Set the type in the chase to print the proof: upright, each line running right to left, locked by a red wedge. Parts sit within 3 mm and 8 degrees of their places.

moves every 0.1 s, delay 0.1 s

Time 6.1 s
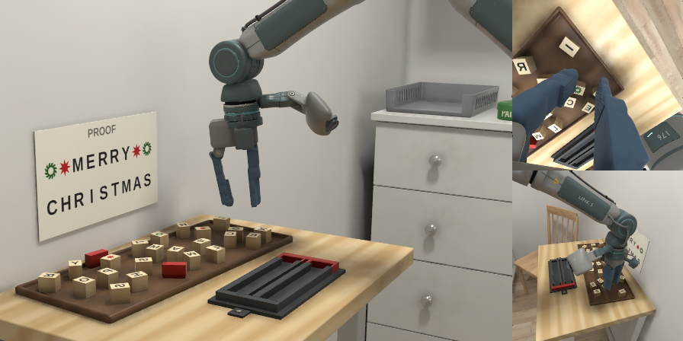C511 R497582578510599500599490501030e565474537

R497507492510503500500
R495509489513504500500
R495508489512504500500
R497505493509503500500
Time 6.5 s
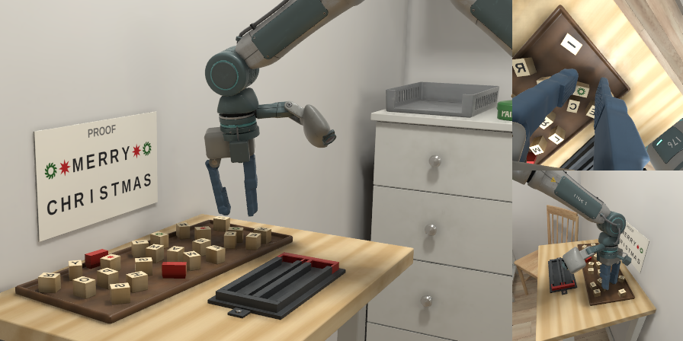C511 R496585575511599512599490496030e563473533

R499503497505501501500
hold
hold
hold
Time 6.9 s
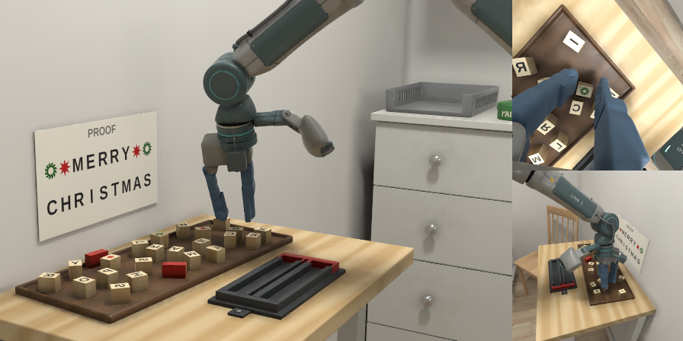C511 R495587574510597520599491493030e562472530

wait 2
R502498499
hold
R502498500
R501499500500500499500
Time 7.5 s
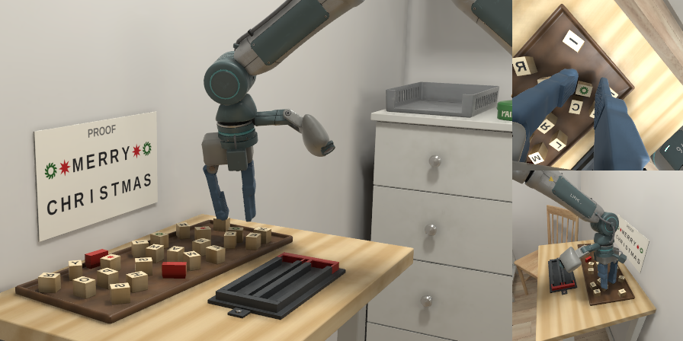C511 R495586574510597520599491493030e563472530

hold
hold
R501504499500499500500
R500510499
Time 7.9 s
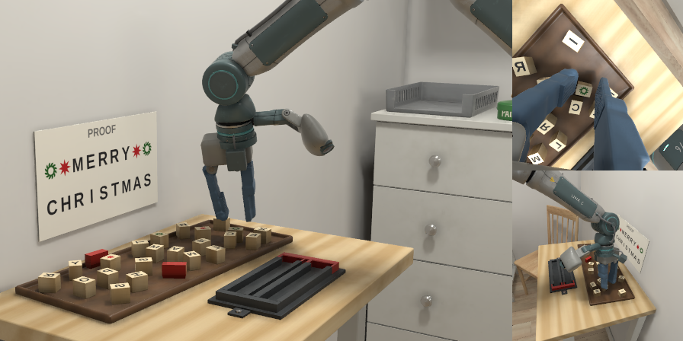C511 R495587574511597520599490493030e562472530

R500513500500499500500
R500511500
R501508500
R501505500
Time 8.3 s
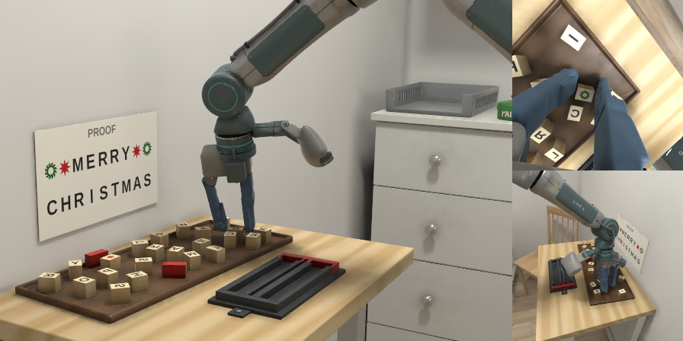C511 R495592574511597520599490494030e560475530

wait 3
R501499499
hold
R500499499
hold
hold
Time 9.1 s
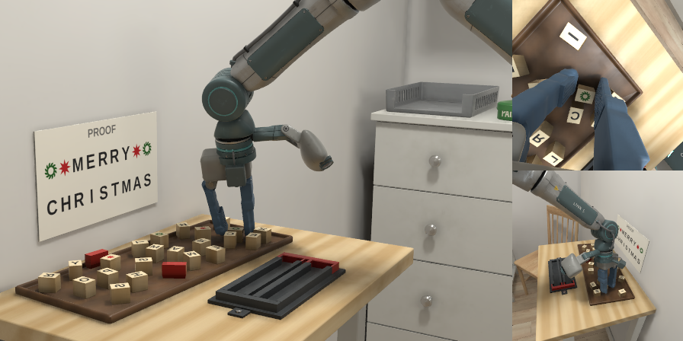C511 R495593573511597520599490494030e560475531

hold
R501498499500500500485
hold
hold
R501499500
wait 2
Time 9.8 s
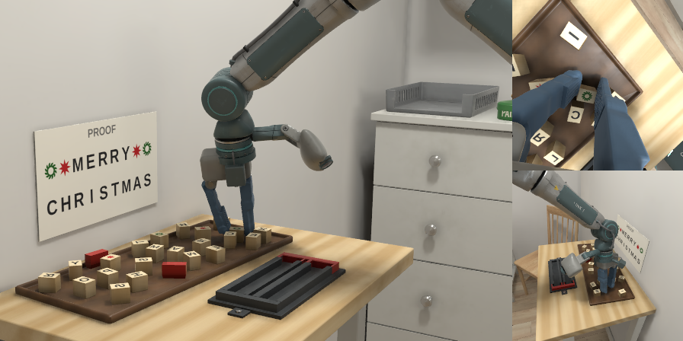C511 R495593573511597520599490494024e560475531

R501494500
R501485500
R501477497
R502477493500501500500
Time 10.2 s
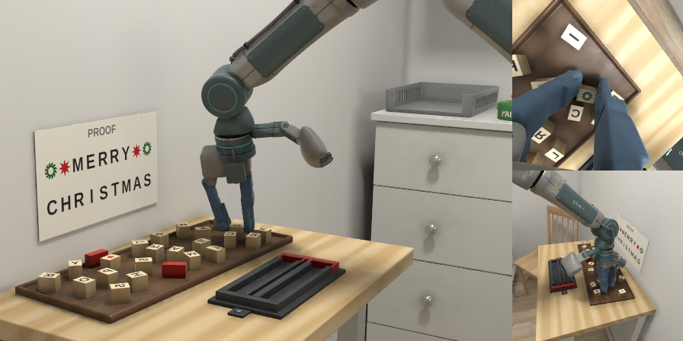C511 R495591573511597520599490494024e561474530

R502482482500503500500
R502491469500506500500
R503496454500508500500
R504499440499510499500
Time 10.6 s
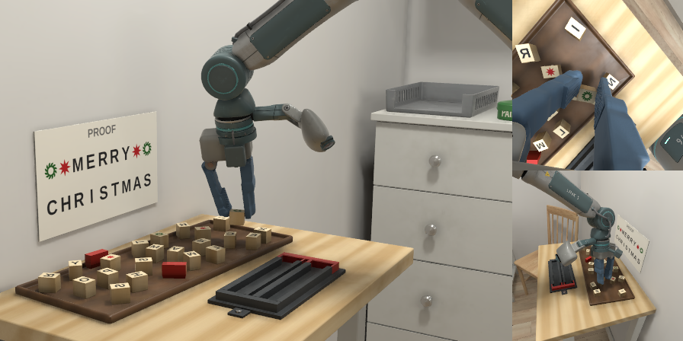C511 R495584568512597520599490491024e563470526

R504499432499512499500
R504499429499513500500
R504499429499513500500
R504500429498513499500
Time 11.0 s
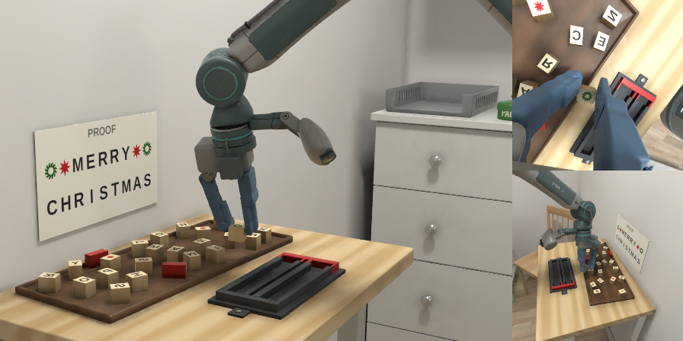C511 R497584539516597517596490473024e564466513

R504502434498512499500
R503503442499510500500
R503503456499508500500
R502503471499505499500
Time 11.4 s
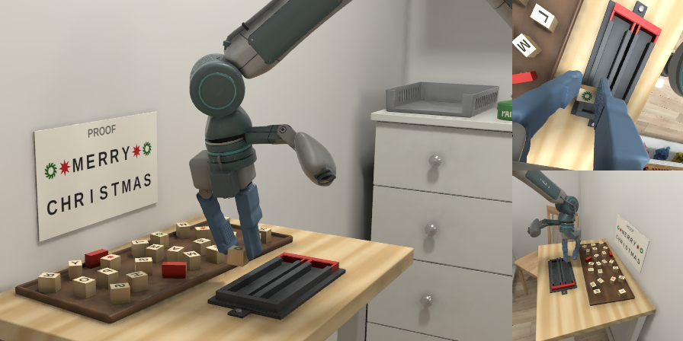C511 R498584511519597514590489457024e563465501

R501502484499503500500
hold
R501499499
hold
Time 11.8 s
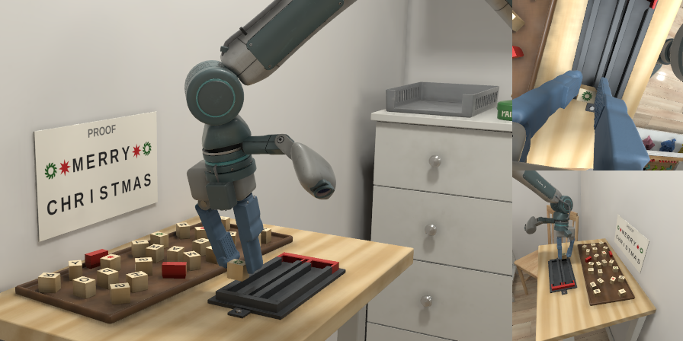C511 R499586503520597513587488452024e562466498

hold
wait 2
R502498502
hold
hold
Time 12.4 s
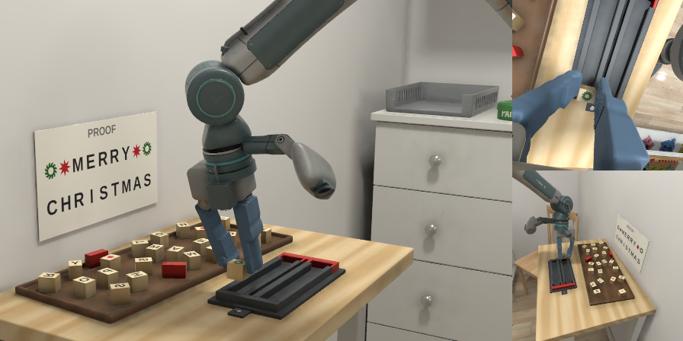C511 R499586503520597513587488453024e562466498

hold
R501504500
R501510500
R501512500
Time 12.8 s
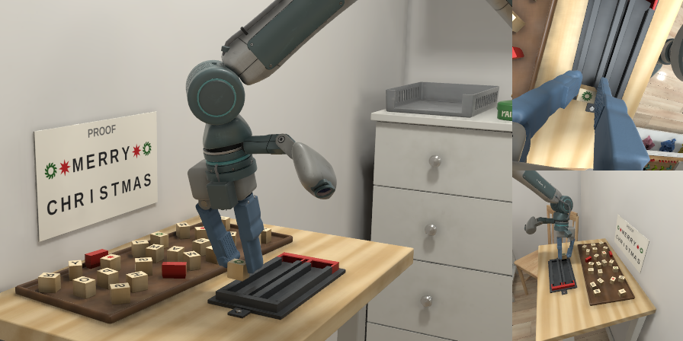C511 R499586503520597513587488452024e562466498

R501510500
R501507500
R501504499
R500502499
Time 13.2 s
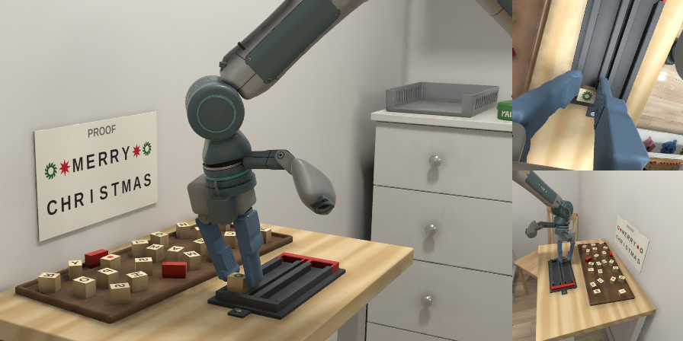C511 R499591503520597513587488453024e560468498

R500501498
hold
hold
hold
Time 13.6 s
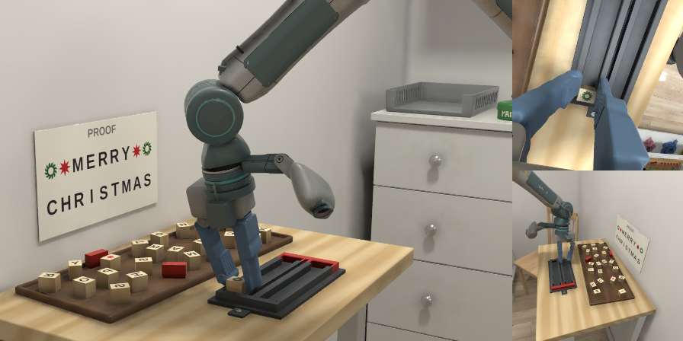C511 R498592502520597513587488453024e559469497

R501500500500500500510
R501500500500500500506
hold
hold
R501494500
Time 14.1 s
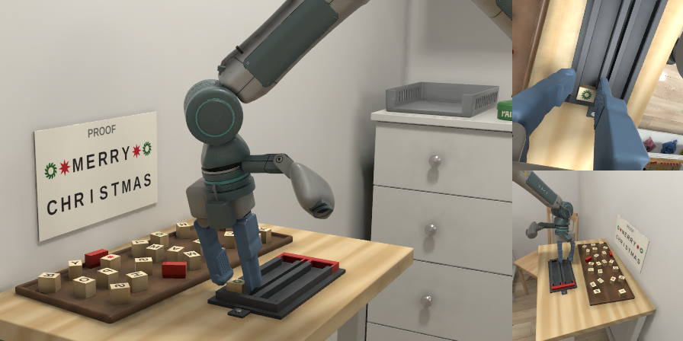C511 R498592502520597513587488453030e559469497

R501485500
R500479500500502501500
R499480499500505501500
R494487498501511502500
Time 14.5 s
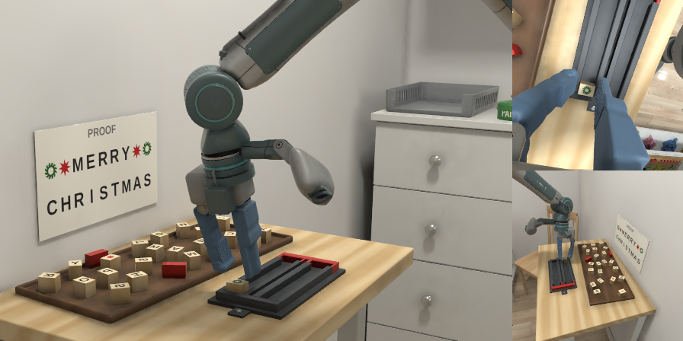C511 R498586502520597512586489451030e561467497

R487494496503519505500
R480499493504529507500
R473500490504539510500
R468501490503545511500
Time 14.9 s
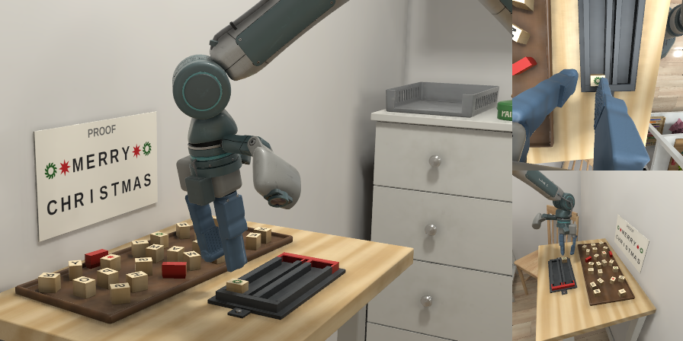C511 R491584500516598510565497424030e560468497

R466500491502546511500
R466499492501546510500
R466498493500547510500
R466499494499547510500
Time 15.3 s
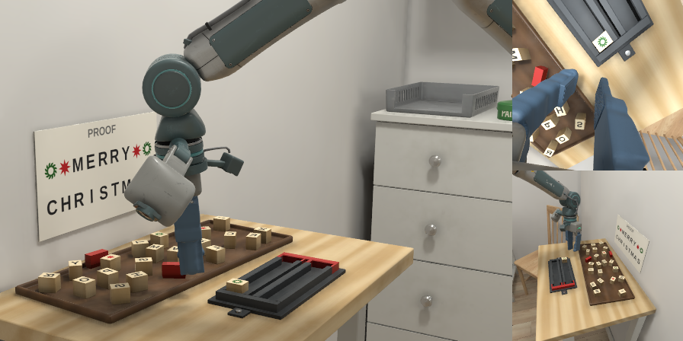C511 R478585496509599506511505401030e555473497

R466499495498547509500
R466498496497546508500
R467499497496546508500
R470500498496544507500
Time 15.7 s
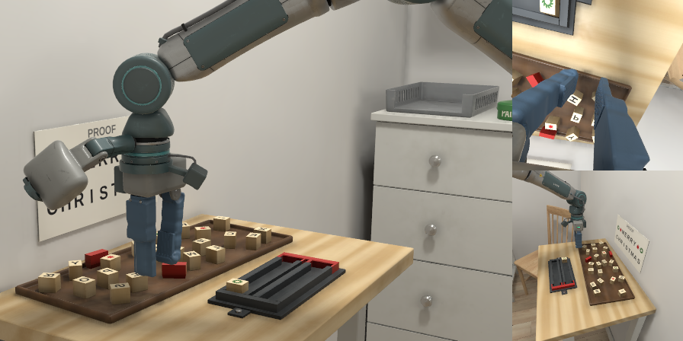C511 R461585493499600500438499422030e550480497

R475501499496538506500
R481503499496529504500
R488504500497520503500
R494503500498511502500
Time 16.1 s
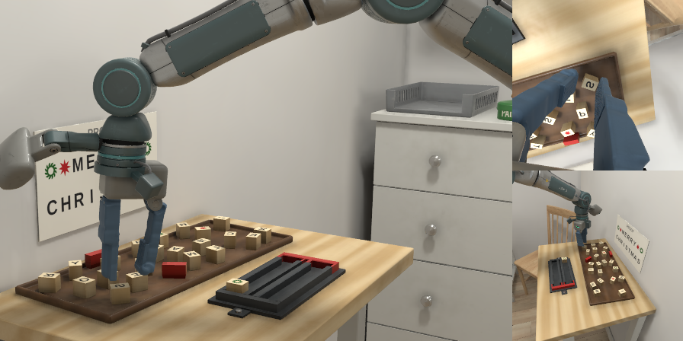C511 R452586492492600497409492459030e546486498

hold
hold
hold
hold
R501503501
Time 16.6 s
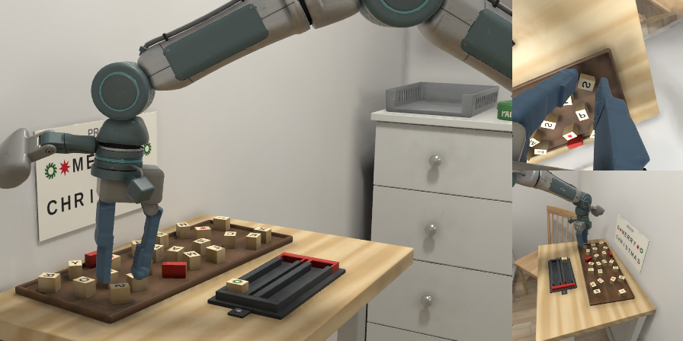C511 R450587492490599496406490468030e545487498

R501508501
R501512500
R501511500
R502507500
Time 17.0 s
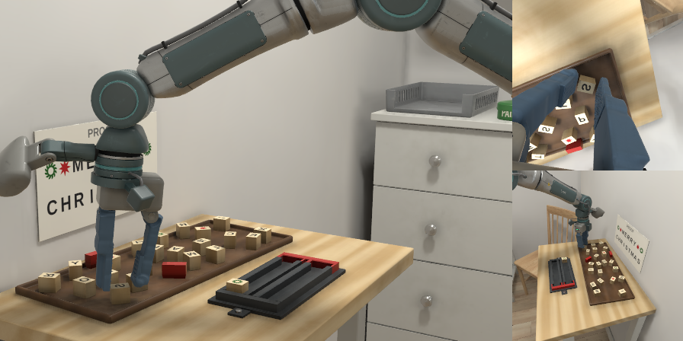C511 R450591492490599496406490468030e544489498

R502504501
hold
hold
R501499500
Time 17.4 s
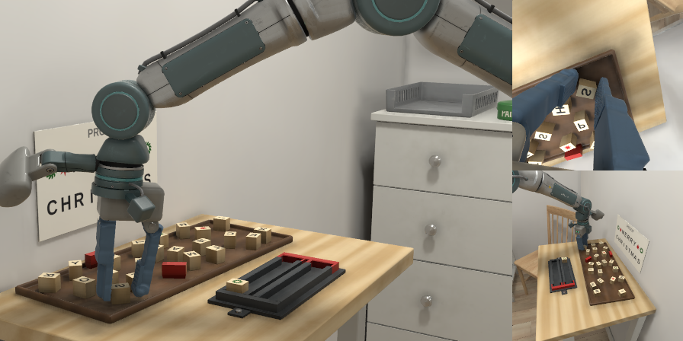C511 R450593492490599496406490468030e543490498

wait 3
R502498500500500500485
hold
hold
R501498501
hold
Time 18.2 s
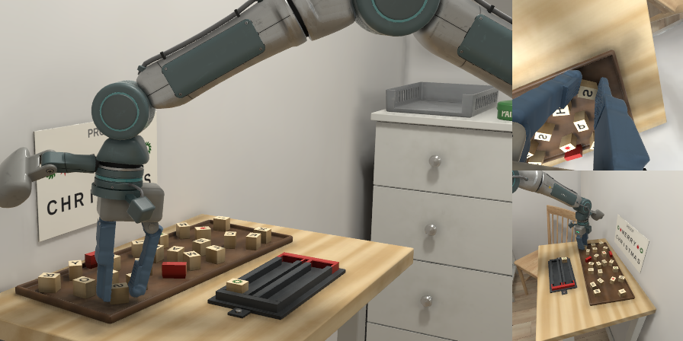C511 R450593492490599496406490468024e543490498

hold
R501494500
R501484500
R504477500500501501500
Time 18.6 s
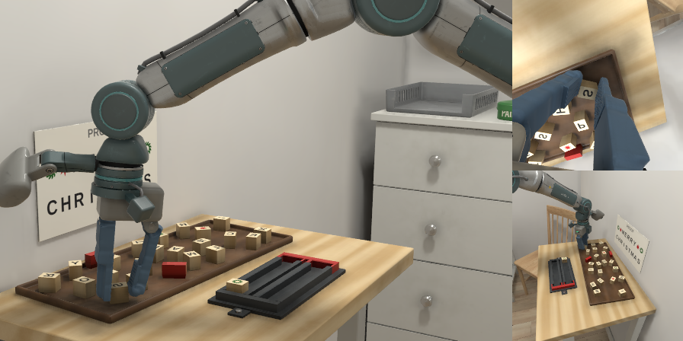C511 R450593492491599496406490468024e543490498

R508476501500503500500
R517482501500507500500
R529489501500513500500
R544495501500519500500
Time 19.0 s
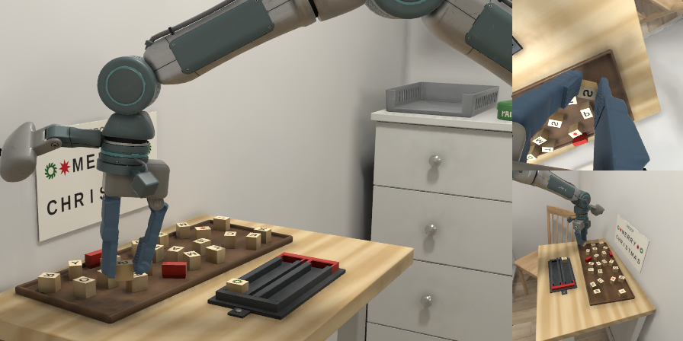C511 R452585493490599496405489471024e548483498

R556497502501525500500
R564499503501529500500
R567499503500530500500
R563501503500528500500
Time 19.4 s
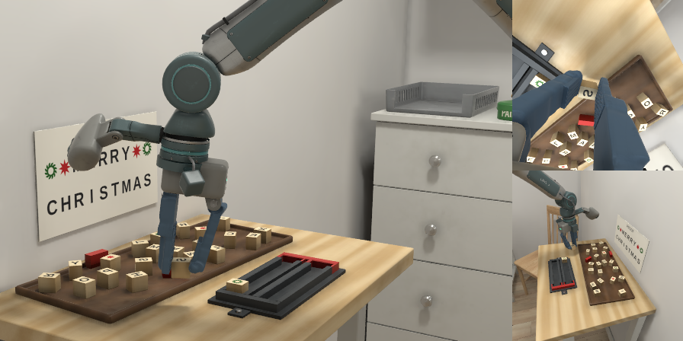C511 R474584494488599501401488508024e562466497

R555502502500524500500
R542503502500518500500
R529503502500512499500
R517503501500507499500
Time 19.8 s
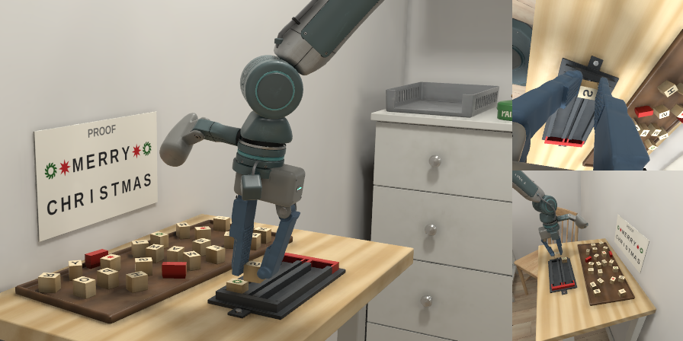C511 R497585495487599504410486542024e575456496

hold
hold
hold
hold
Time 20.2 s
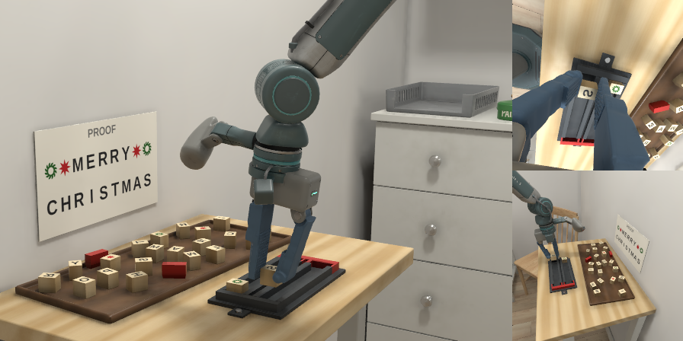C511 R501586495488599505413487547024e577455496

R501504500
R502510501
R502512501
R501510500
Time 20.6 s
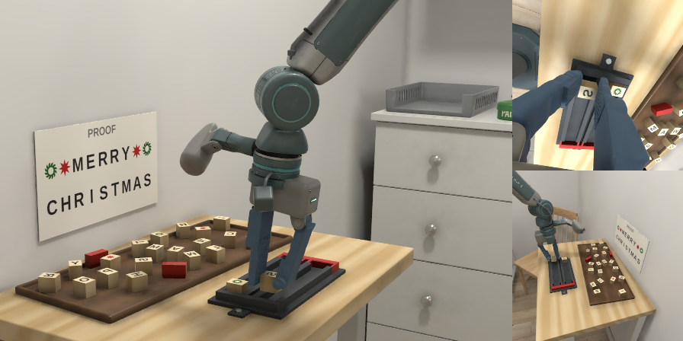C511 R501589495488599505413487547024e575456496

R501507500
R501505499
R501503499
R500501498
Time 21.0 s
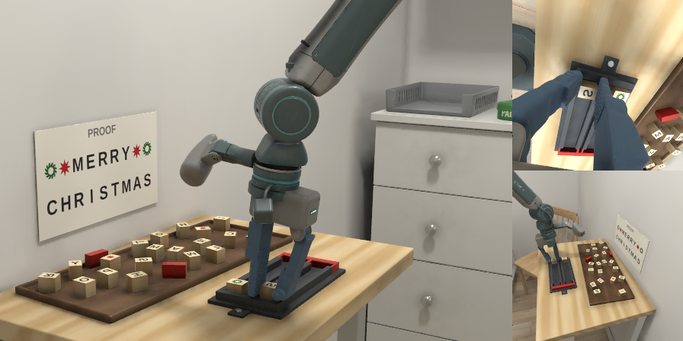C511 R501592495488599505413487547024e573457496

R500500499
hold
hold
R501499500500501500510
R501499500500501500506
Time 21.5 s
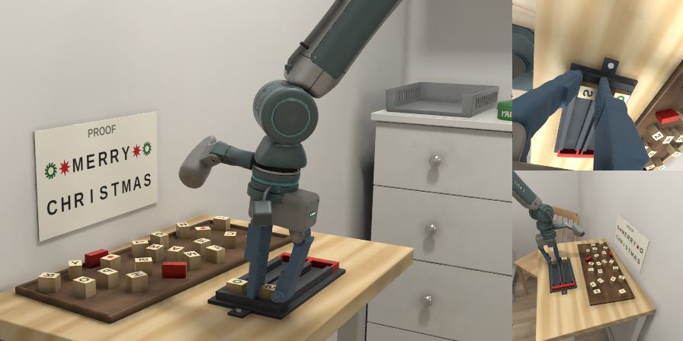C511 R501593494488599505413487547024e572458496

hold
hold
R502494501
R502485501
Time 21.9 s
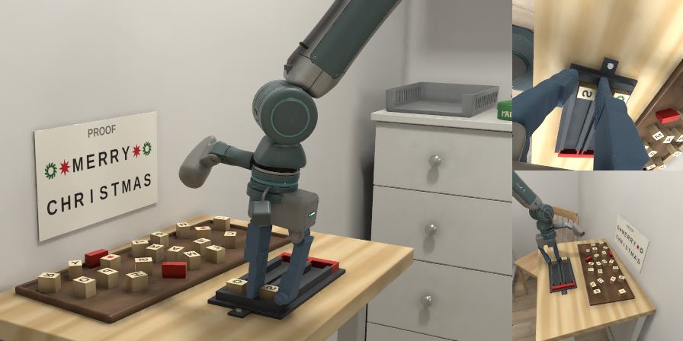C511 R501593494489599505413487548030e572458496

R500478502500498500500
R497478503500496500500
R493484508500490499500
R487492515500482498500
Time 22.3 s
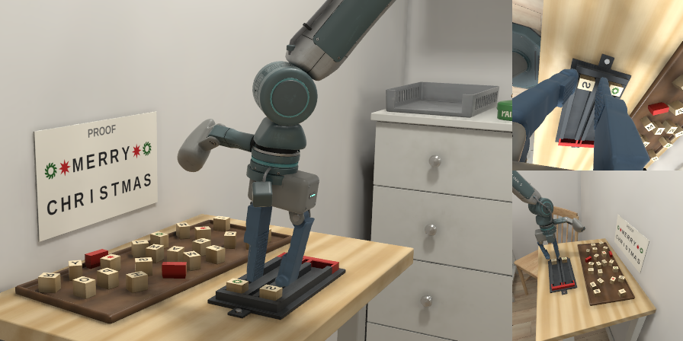C511 R501586495488599505412487545030e576455496

R480498523501473498500
R474500529501465498500
R471499533500461498500
R470499534499459498500
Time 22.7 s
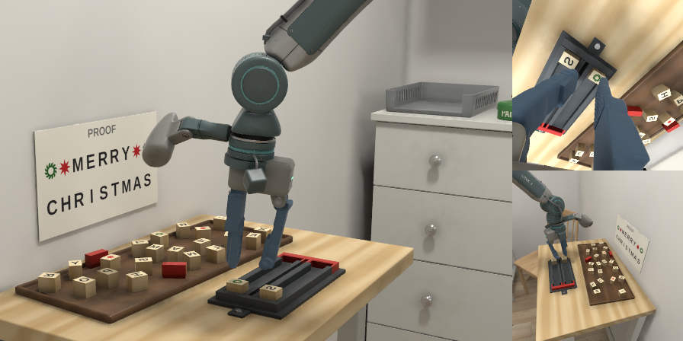C511 R492584503490600502401490510030e571459501

R471499534499458499500
R472499534500458500500
R473499535499459501500
R474499535499459501500
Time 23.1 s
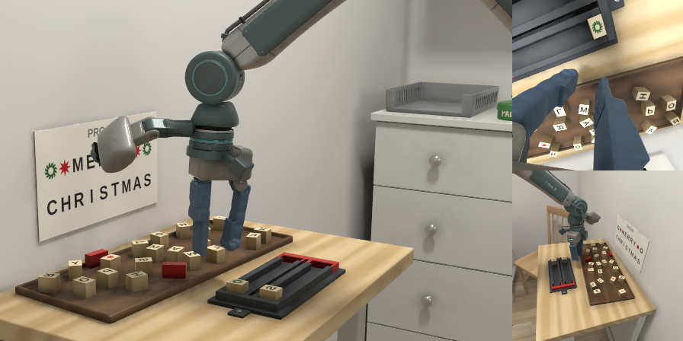C511 R479584518494600496413493451030e562467510

R476501533499462501500
R480503529499466502500
R485504523498474502500
R491504515499483501500
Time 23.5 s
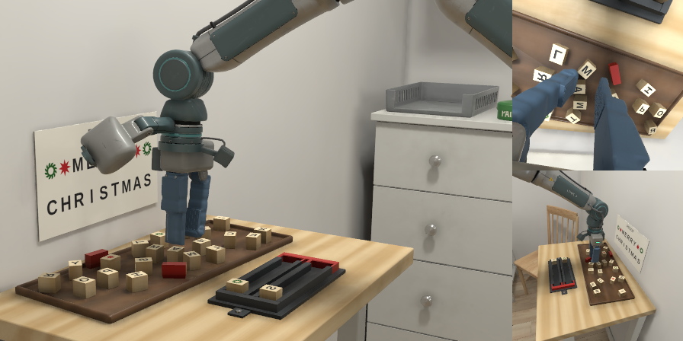C511 R468585531496600491452491413030e554477518

R495503508500490501500
hold
hold
hold
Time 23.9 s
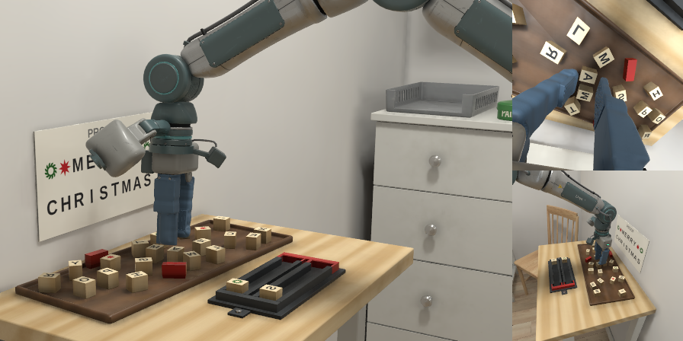C511 R465587535496599490469489406030e551482521

R501504500
R501509501500501500500
R501512501
R501510500
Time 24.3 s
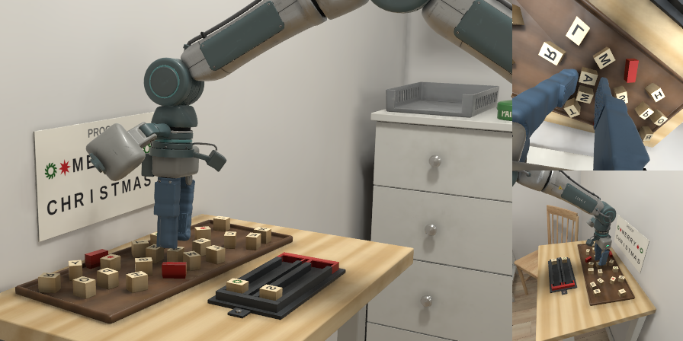C511 R465589536496599490468489406030e551483521

R502507500
R502505500
R501502500
hold
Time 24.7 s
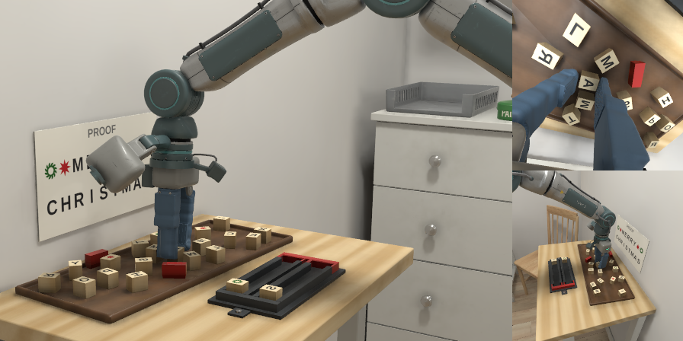C511 R465593536496599490467489406030e550484522

hold
hold
R501499500500500500485
hold
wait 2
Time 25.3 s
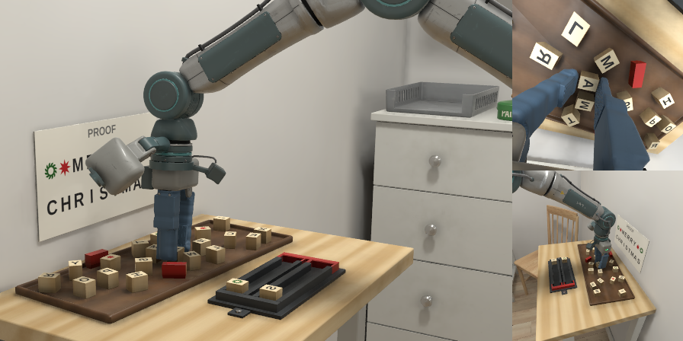C511 R465594535496599490467489406027e549485521

hold
hold
R502493501
R502484501
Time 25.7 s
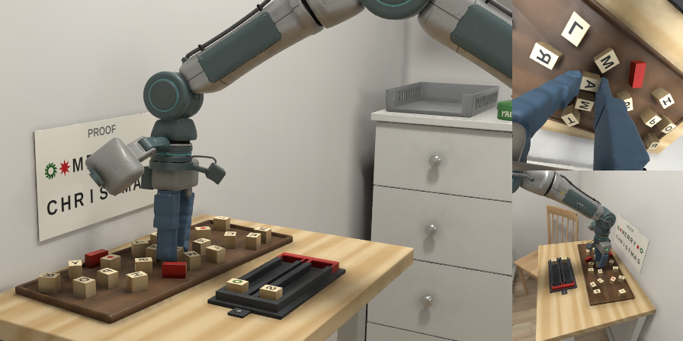C511 R465594535496599490467489406024e549485521

R503477499500501500500
R504476497500504500500
R508482493501510499500
R514490488501517499500
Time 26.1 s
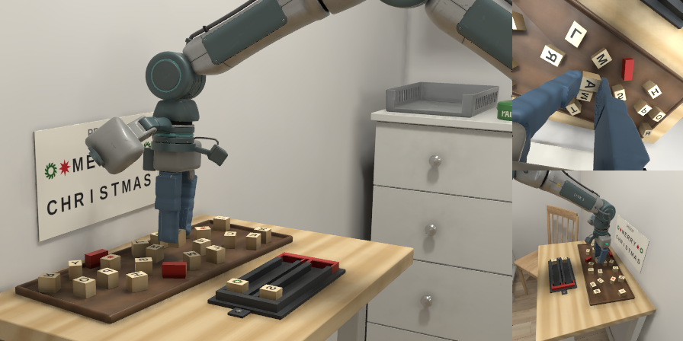C511 R465586535496599490465489407024e552481521

R521495482501526499500
R527497477501534499500
R531498474502539500500
R533499472502541500500
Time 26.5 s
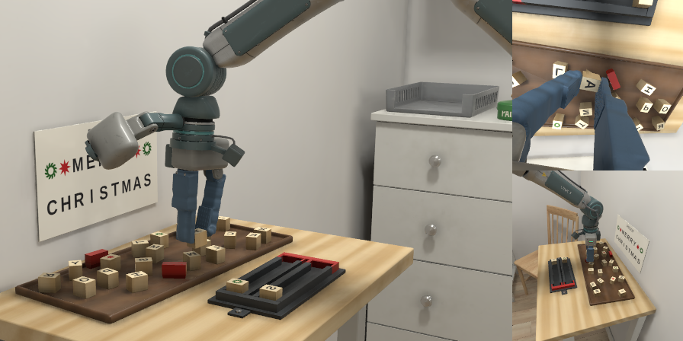C511 R475584527494600494429492431024e558472516

R534499473501542500500
R534499473500541501500
R535498473500541502500
R536499473500541502500
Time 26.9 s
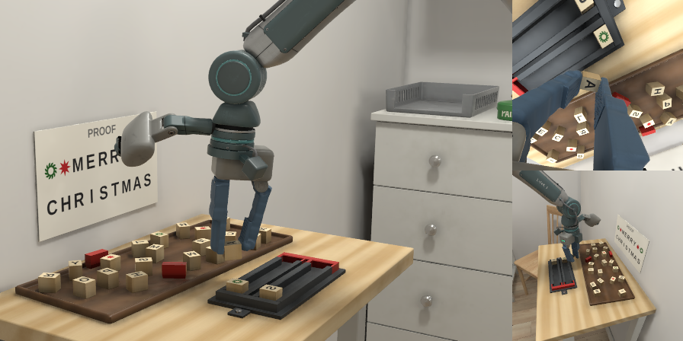C511 R489584515491600500402491484024e568461508

R534500475500539502500
R530502478499534502500
R524503483499526501500
R517503488499517501500
